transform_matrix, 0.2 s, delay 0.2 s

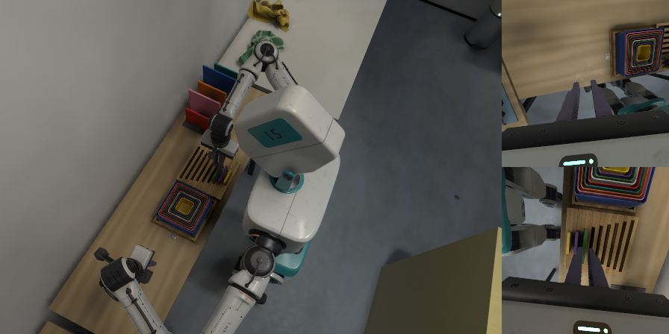R 329 -93 990, 0 7 -100, 100 -5 0, 12. L 345 365 1088, 0 -21 -98, 0 -98 21, 24. Base. Camera 94 427 2172, 9 -43 -90, -91 -39 10
right matrix: 0.049 0.999 0.004 0.329 0.997 -0.049 0.067 -0.093 0.067 0.001 -0.998 0.990; gripper: 0.012
left matrix: 1.000 0.001 0.001 0.345 0.001 -0.978 -0.210 0.365 0.001 0.210 -0.978 1.088; gripper: 0.024
base: 0.000 0.000 0.000

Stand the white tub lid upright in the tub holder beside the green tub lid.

right matrix: 0.291 0.956 0.023 0.358 0.954 -0.292 0.074 -0.138 0.077 0.000 -0.997 1.026; gripper: 0.016
